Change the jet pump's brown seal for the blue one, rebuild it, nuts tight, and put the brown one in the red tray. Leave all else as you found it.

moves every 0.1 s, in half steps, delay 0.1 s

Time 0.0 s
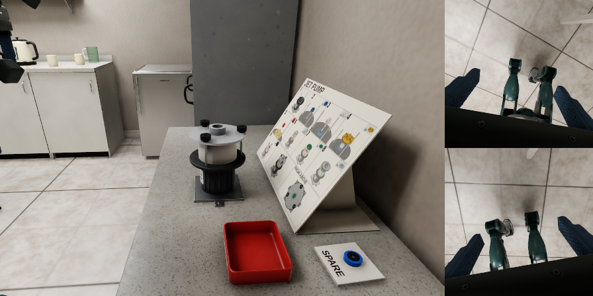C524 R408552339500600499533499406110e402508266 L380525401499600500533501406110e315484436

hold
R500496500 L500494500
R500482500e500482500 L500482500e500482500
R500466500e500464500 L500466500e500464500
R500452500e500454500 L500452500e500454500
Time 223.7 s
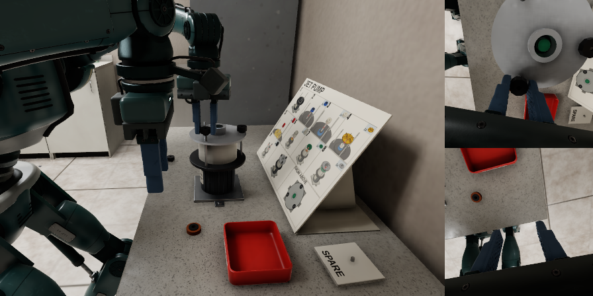C524 R476553335499600500508500400050e432508275 L488559397500600500599500486024e454494464

L500506500500538500500
L500506500500538500500e501504501
L500506500500534500500
L500510500500522500500
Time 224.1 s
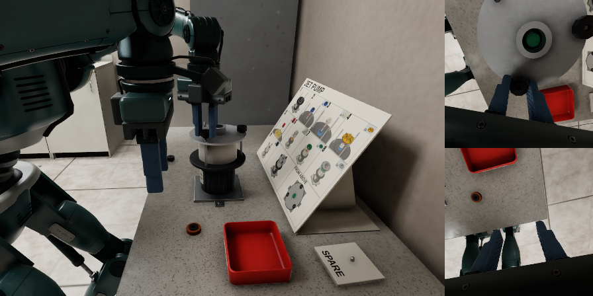C524 R476553335499600500508500400050e432508275 L488560397500600500590500456024e455496464

L499514501
L501510501
hold
hold
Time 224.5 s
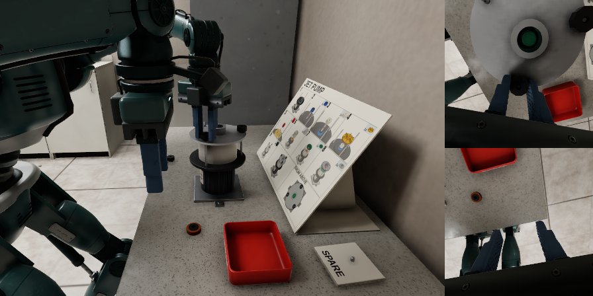C524 R476553334499600500508500400050e432508275 L488561397500600500588500453024e455497464

hold
L499504501500546500500
L499506501501592501500
L499506501501612501500e504514501
L499506501501614501500
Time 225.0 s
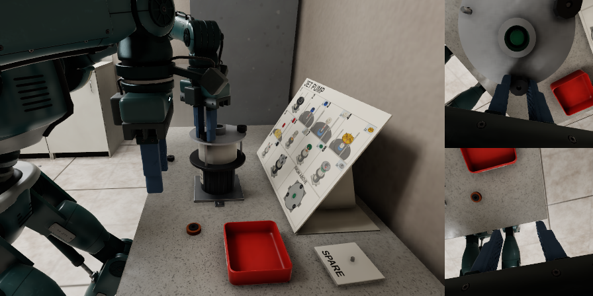C524 R476554334499600500508500400050e432508275 L488561397500600500569500427024e456499465

L499506501501614501500
L499506501501614501500
L499506501503614500500e503514503
L499506501503614500500
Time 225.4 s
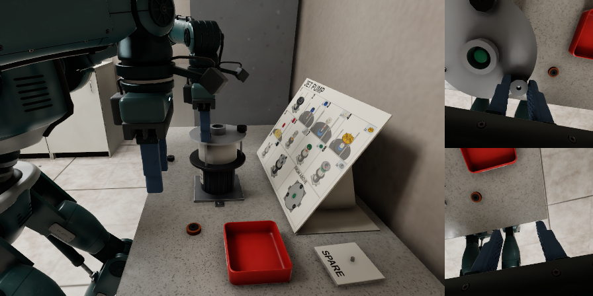C524 R476553334499600500508500400050e431508275 L488561397500600499492499400024e457503466

L499506501503614500500
L499506501501614501500e503514500
L499506501501614501500
L499506501503616500500
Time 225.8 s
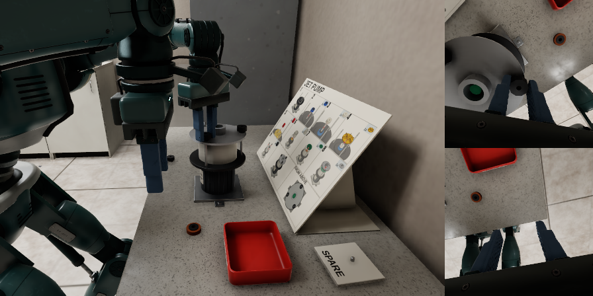C524 R476554335499600500508500400050e432508275 L488561397500600499421500439024e457506466

L499506501503616500500e503512500
L499506501503614500500
L499506501503614500500
L499506501501614501500e501510501
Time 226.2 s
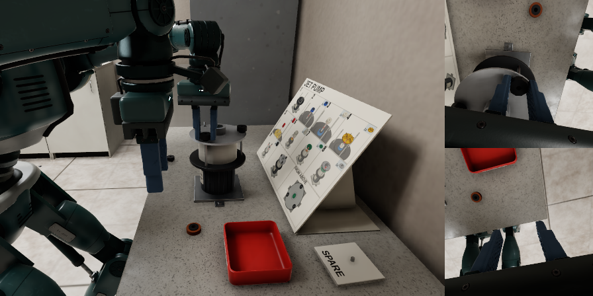C524 R476553334499600500508500400050e432508275 L488561397500600500404500528024e458509466

L499506501500614500500
L499506501500614500500
L499506501501616501500e501510499
L499506501501616501500
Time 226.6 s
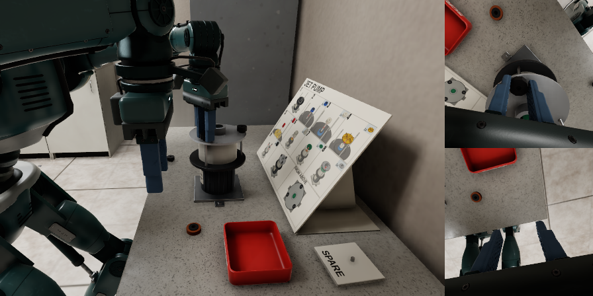C524 R476553334499600500508500400050e432508275 L489561397500600500447500585024e458511466

L499506501501614501500
L499506501501614501500e501506499
L499506501501614501500
L499506501501606501510
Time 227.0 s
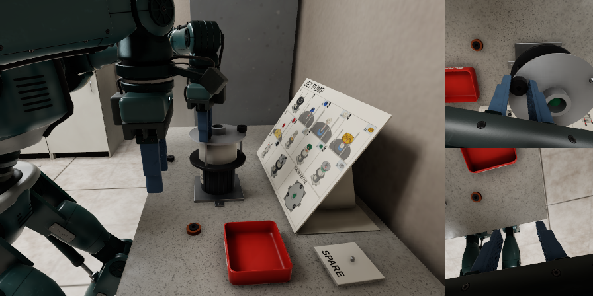C524 R476553334499600500508500400050e432508275 L489561397500600500538500592024e458512466

L499506501500568500508
L500504500500526500500
L500498500
L500498500501492499500
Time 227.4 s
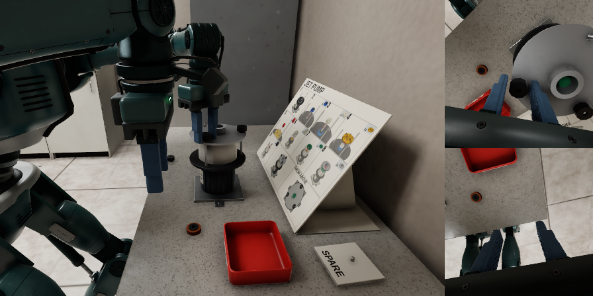C524 R476553335499600500508500400050e432508275 L488562397500600500572500570032e459514466

L500498500501454499500e499488499
L500500500500412500500
L500500500500390500500
L500502500500386500500e497490503
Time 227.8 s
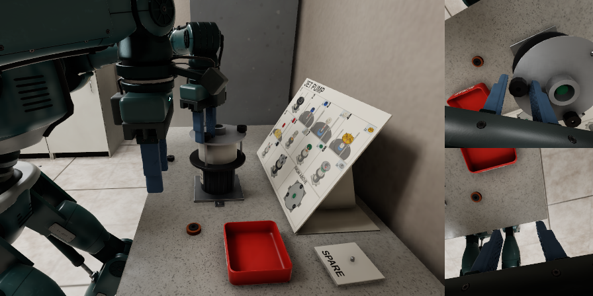C524 R476553335499600500508500400050e432508275 L488562397500600500545500589032e458512466

L500500500500386500500
L500498500499386499500
L500500500500386500500
L500500500500386500500e499490499
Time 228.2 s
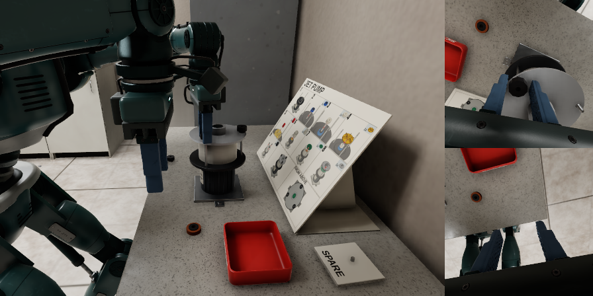C524 R476553335499600500508500400050e432508275 L488562397500600500454500589032e458511466

L500500500500388500500
L500500500500388500500
L500500500500386500500e497486500
L500500500500386500500
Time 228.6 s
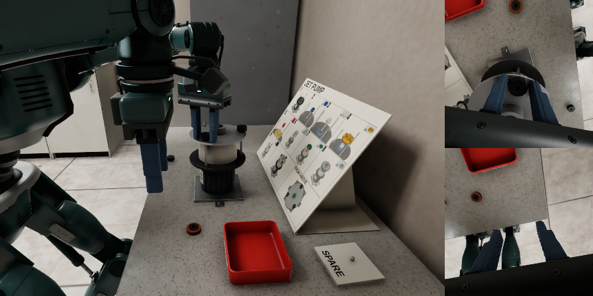C524 R476553335499600500508500400050e432508275 L488562397500600500407500536032e458509466

L500500500500386500500
L500500500500386500500e498488496
L500500500500386500500
L500498500499386499500
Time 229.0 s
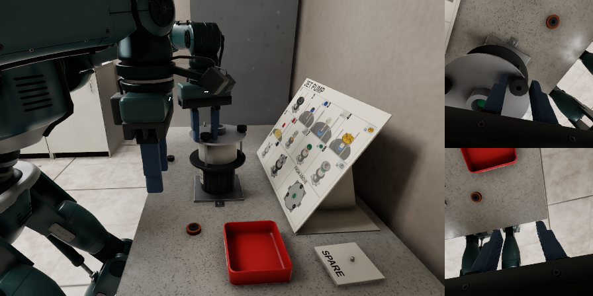C524 R476554335499600500508500400050e432508275 L488562398500600500411500454032e457507466

L500500500499386499500e497484497
L500500500500386500500
L500500500500388500500
L501500499500388500500e496486499
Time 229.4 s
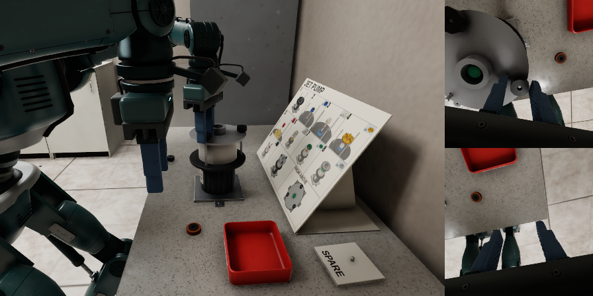C524 R476553335499600500508500400050e432508275 L488562397500600500475500403032e457504466

L500500500500386500500
L500500500500386500500e494480497
L500500500499386499500
L500498500499386499500
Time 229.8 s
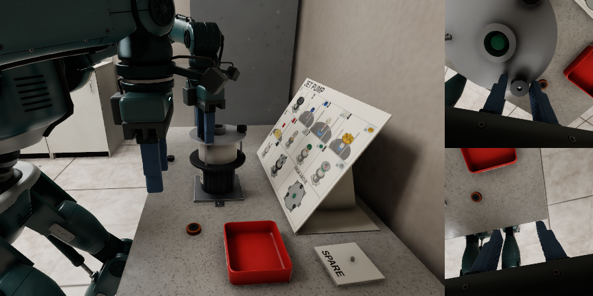C524 R476553335499600500508500400050e432508275 L488562397500600500563500422032e456499465

L501500501500386500500e493480496
L500500500500394500500
L500500500500434500500
L500500500500476500500
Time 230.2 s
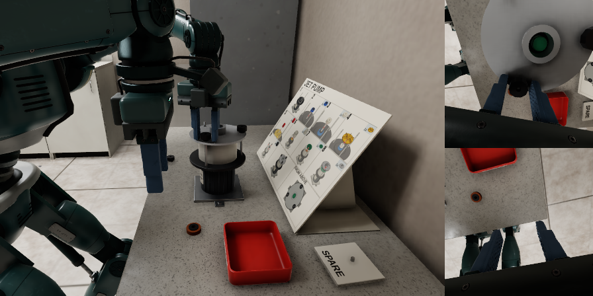C524 R476554334499600500508500400050e432508275 L488562397500600500598500483032e455496464

L501500501500496500500
L500500500500500500467
hold
hold
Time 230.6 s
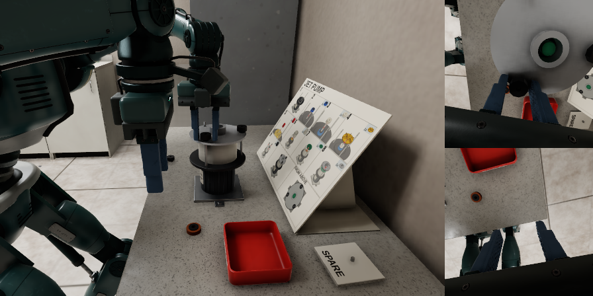C524 R476553335499600500508500400050e432508275 L488562397500600500600500494028e455496464

hold
hold
hold
L500500500500546500500
L500500500500594500500e503512505
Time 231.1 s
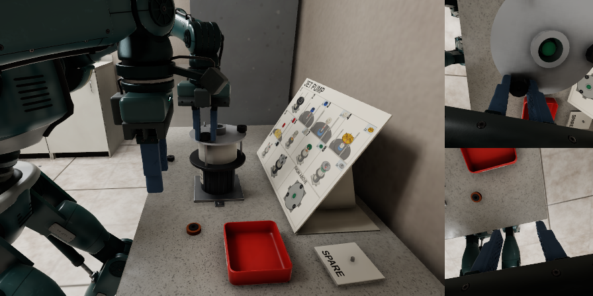C524 R476553335499600500508500400050e432508275 L488562397500600500598500481025e455497464

L500500500500612500500
L500500500500612500500
L500500500500614500500e504516504
L497500500500614500500
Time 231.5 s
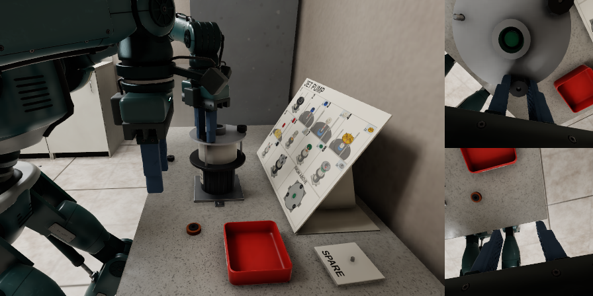C524 R476553334499600500508500400050e432508275 L489562397500600500561500421025e456500465

L497500500501614501500
L497500500501614501500e503514503
L497500500501614501500
L497500503501614501500
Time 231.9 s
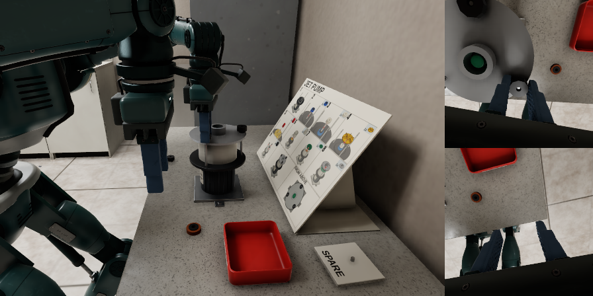C524 R476554334499600500508500400050e432508275 L489562397500600500472500404025e457504466

L497500503501614501500e503512503
L497500503503614500500
L497500503503614500500
L497500503503614500500e500508503
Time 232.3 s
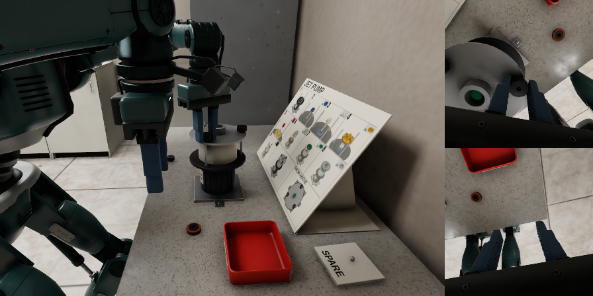C524 R476553334499600500508500400050e432508275 L489562397500600499415500448025e457506466

L497500503503614500500
L499500504503614500500
L499500504501614499500e501508501
L499500504500614500500
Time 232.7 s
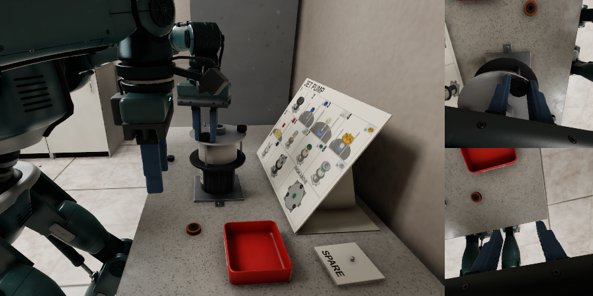C524 R476554334499600500508500400050e431508275 L488562397500600500408500539025e458509466

L500500503500612500500
L500500503501614499500e500504503
L500500503501614499500
L500500503500614500500
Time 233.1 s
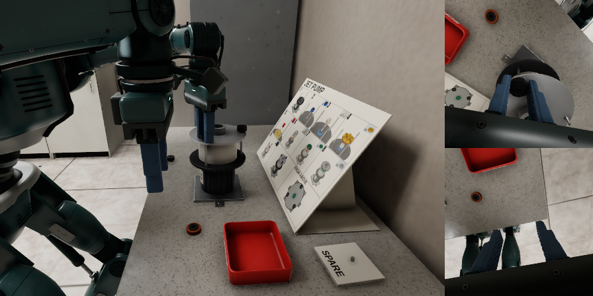C524 R476553335499600500508500400050e432508275 L488562397500600500457500590025e458511466

L500500503500614500500e500506503
L500500503500614500500
L501500501500612500500
L500500500500606500510e501504499
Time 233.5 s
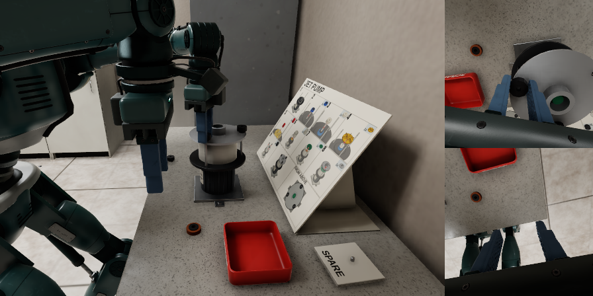C524 R476554334499600500508500400050e432508275 L488562397500600500539500592024e458512466

L500500500500568500508
hold
hold
L500500500500492500500
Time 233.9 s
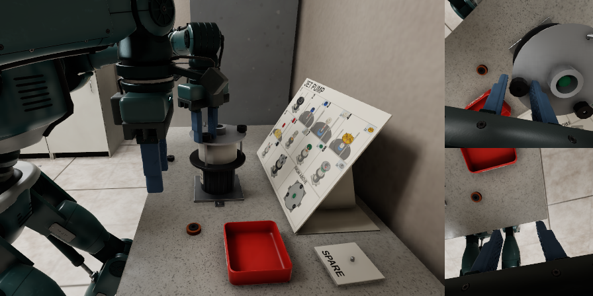C524 R476553335499600500508500400050e432508275 L488562397500600500572500570032e458513466

L500500500500454500500
L500500500500412500500
L500500500500390500500e499488499
L500500500500386500500
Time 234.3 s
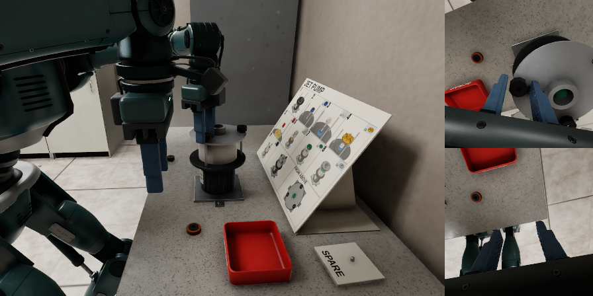C524 R476553335499600500508500400050e432508275 L488562397500600500536500593032e458513466

L500500500500386500500
L500500500500386500500
L500500500500386500500e499488499
L500498500500386500500
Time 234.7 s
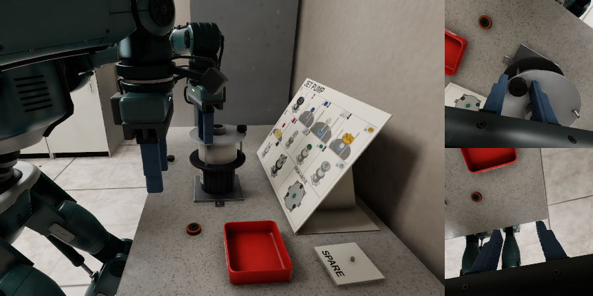C524 R476553335499600500508500400050e432508275 L488562397500600500454500589032e458512466

L500498500500386500500
L500500500500388500500e499490499
L500500500500386500500
L500500500500386500500
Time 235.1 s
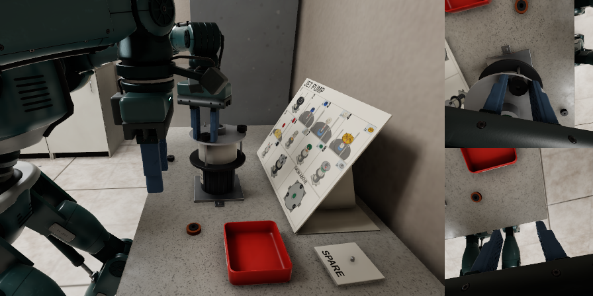C524 R476553335499600500508500400050e432508275 L488562397500600500403500526032e458509466

L500500500500386500500e497488500
L500500500500386500500
L500500500500386500500
L500500500500386500500e497486497
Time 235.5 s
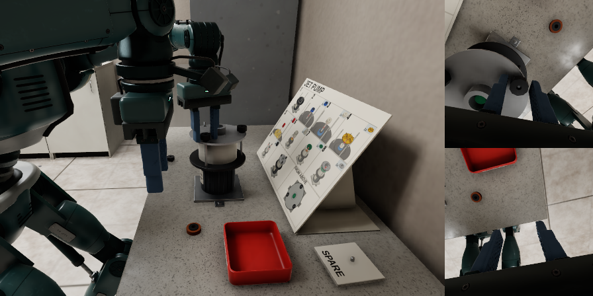C524 R476553335499600500508500400050e432508275 L488562397500600500416500445032e457507466

L500500500500388500500
L500500500500386500500
L500500500499386499500e497484497
L500500500499386499500
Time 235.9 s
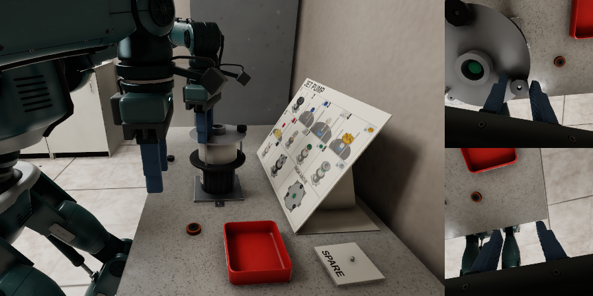C524 R476553335499600500508500400050e432508275 L488562397500600500495500400032e457503466

L500498500500386500500
L500500500500388500500e496482496
L500500500500388500500
L500500500499386499500e494478495
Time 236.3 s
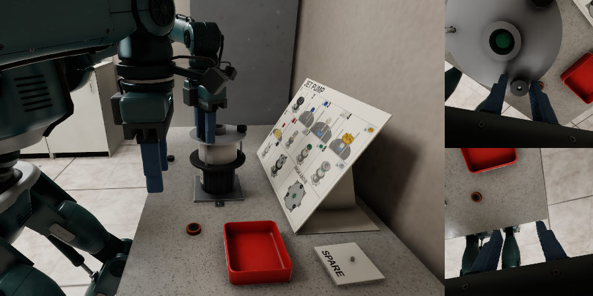C524 R476553335499600500508500400050e432508275 L488562397500600500563500422032e456501465

L501500501499386499500
L500498500500394500500
L500500500500432500500
hold
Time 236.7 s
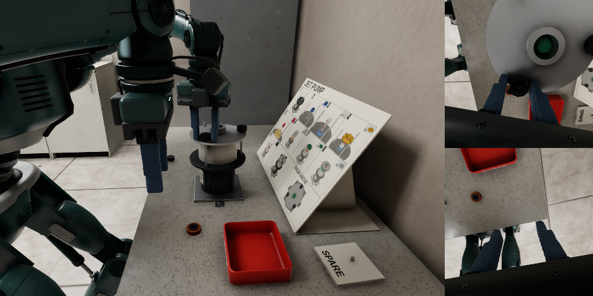C524 R476553334499600500508500400050e432508275 L488562397500600501600500492032e455497464

hold
L500498500500500500467
hold
hold
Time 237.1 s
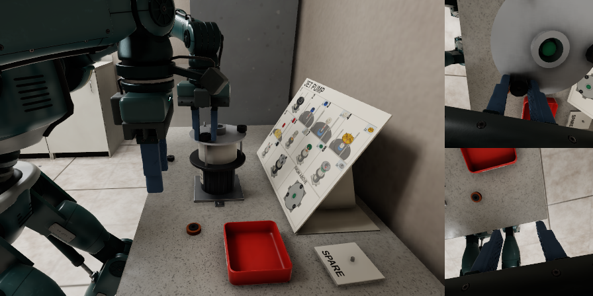C524 R476553335499600500508500400050e432508275 L488562397500600500600500494025e455497464

L500500500
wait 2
L500500500500546500500e501504501
L500500500500594500500
L500500500500614500500
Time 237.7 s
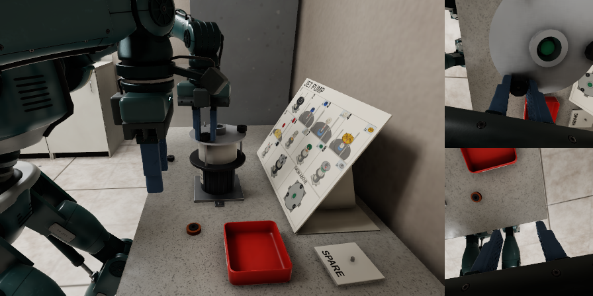C524 R476553335499600500508500400050e432508275 L488562397500600500596500471024e455498464

L500500500501614501500e504516504
L499500499501612501500
L497500500501612501500
L497500500501614501500e503514503
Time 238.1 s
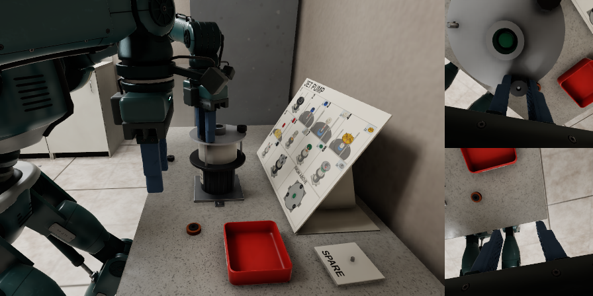C524 R476553335499600500508500400050e432508275 L489562397500600500552500415024e456501465

L497500500501614501500
L497500500501614501500
L497500503501614501500e503512503
L499500501501614501500
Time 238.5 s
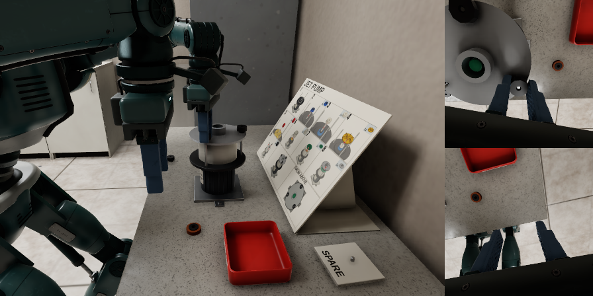C524 R476554334499600500508500400050e432508275 L489562397501600500472500404023e457505466

L497500503501614501500
L497500503501614501500e503512500
L497500503501614501500
L497500503503614500500e501506499
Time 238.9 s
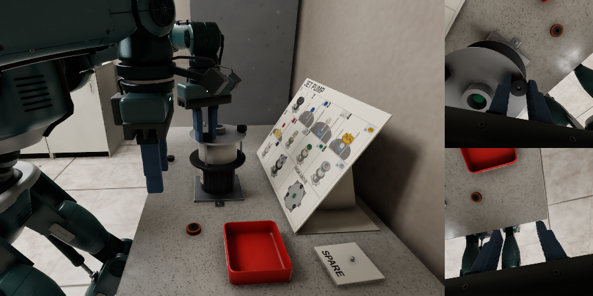C524 R476554334499600500508500400050e432508275 L489562397500600499410500457023e458507466

L497500503503614500500
L500500503503614500500
L500500503503614500500e501506499
L500500503501612499500
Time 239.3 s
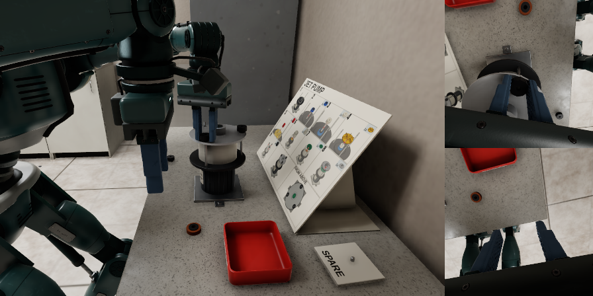C524 R476554334499600500508500400050e432508275 L488562397500600499408500539023e458510466

L500500503501614499500
L500500503501614499500e501504499
L500500503501614499500
L500500503500612500500
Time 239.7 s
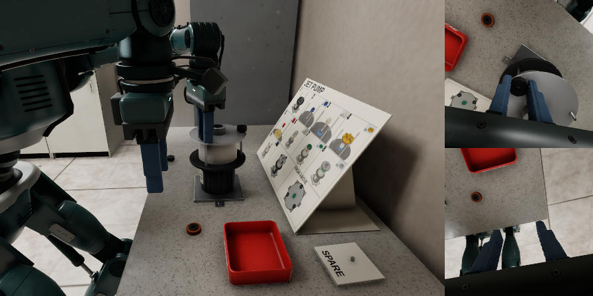C524 R476554334499600500508500400050e432508275 L488562397500600500467500594023e458511466

L499500501500614500500e501504499
L499500501500614500500
L499500501500606500500
L499500501500566500500
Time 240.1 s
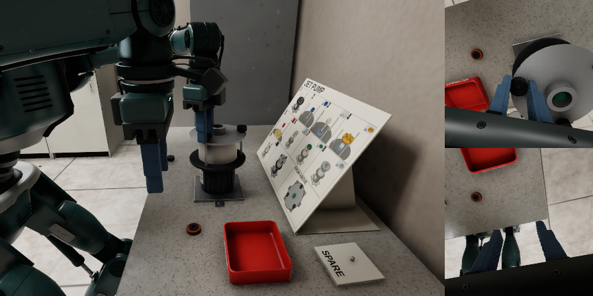C524 R476554334499600500508500400050e432508275 L488562397500600500548500588023e458513466

L499500501500526500500
hold
hold
L499500501500498500514
